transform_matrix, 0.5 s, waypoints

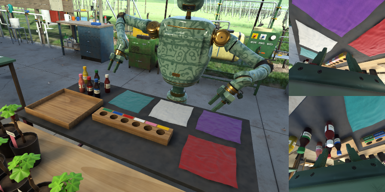R 317 -451 190, 50 -16 -85, 29 96 -1, 58. L 412 299 159, 18 -50 -85, 93 38 -3, 62. Base. Camera 1360 300 666, -80 -36 -48, -44 90 5
right matrix: -0.815 0.294 0.500 0.317 0.247 0.956 -0.159 -0.451 -0.525 -0.006 -0.851 0.190; gripper: 0.058
left matrix: -0.334 0.926 0.177 0.412 0.777 0.377 -0.504 0.299 -0.534 -0.031 -0.845 0.159; gripper: 0.062
base: 0.000 0.000 0.000

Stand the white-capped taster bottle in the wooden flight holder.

right matrix: -0.780 0.321 0.537 0.306 0.265 0.947 -0.182 -0.468 -0.567 0.000 -0.824 0.181; gripper: 0.055
left matrix: -0.222 0.962 0.161 0.412 0.790 0.274 -0.548 0.315 -0.571 0.005 -0.821 0.161; gripper: 0.059
